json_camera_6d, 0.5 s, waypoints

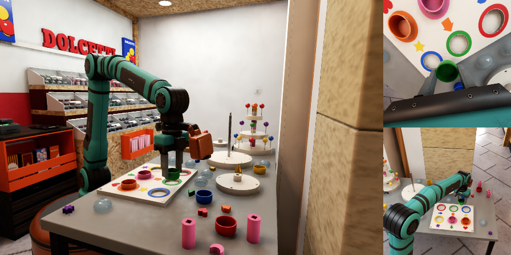R -63 138 711, -1 99 14, 65 -10 75, 50. Camera 1101, 1 -99 -15
{"arm": {"position": [-0.063, 0.138, 0.711], "rotation": [-0.758, -0.103, 0.644, 0.652, -0.099, 0.752], "gripper": 0.050}}

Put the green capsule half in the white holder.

{"arm": {"position": [-0.067, 0.138, 0.774], "rotation": [-0.758, -0.107, 0.643, 0.652, -0.104, 0.751], "gripper": 0.047}}
